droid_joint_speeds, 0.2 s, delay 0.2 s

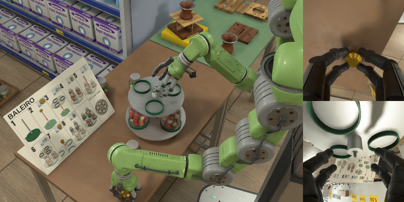R joints -7 -21 27 123 152 111 44, 481 -114 247, 58 21 -79, -34 94 0, 80, tips 19 -47 146, 18 49 147, -18 45 147, -18 -45 147. L joints 12 7 8 81 140 119 125, 482 279 31, 1 0 -100, -100 5 -1, 17, tips 18 16 147, 18 -17 146, -18 -16 146, -18 15 147. Torso joints 815. Base. Camera 206 823 1197, 21 -65 -73, -95 -31 0

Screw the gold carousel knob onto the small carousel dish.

[0.82, 0.50, 0.69, -1.16, -0.32, 1.45, -2.23, 0.37, 0.000, 0.000, 0.000, 0.000, 0.000, 0.000, 0.000, 0.000, 0.000, 0.000, 0.000, 0.000, -0.20, -0.13, 0.23, 0.22, -0.32, 0.52, -0.12, 1.00, 0.000, -0.012, -0.008, 0.000, 0.019, -0.008, 0.000, 0.018, -0.006, 0.000, -0.017, -0.010, 0.000, 0.000, 0.000, 0.00]
